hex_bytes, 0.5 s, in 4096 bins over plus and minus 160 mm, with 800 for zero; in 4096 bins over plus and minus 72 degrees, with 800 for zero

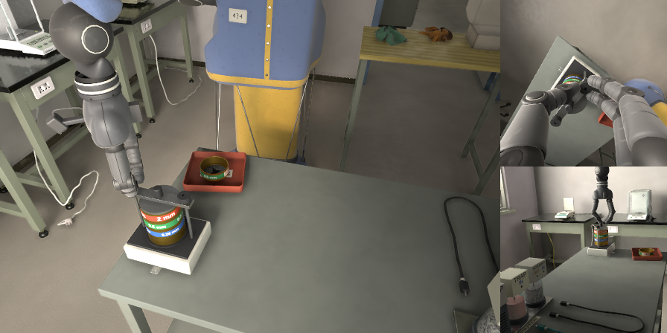R -224 409 460, 0 100 0, -29 0 96, 11, tips 0 -17 176, 15 16 178, -15 16 178. Base. Camera 580, -1 63 77, 100 1 0

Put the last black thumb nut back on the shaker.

819810804803802E0AFFF800800800800800800800800800800800800
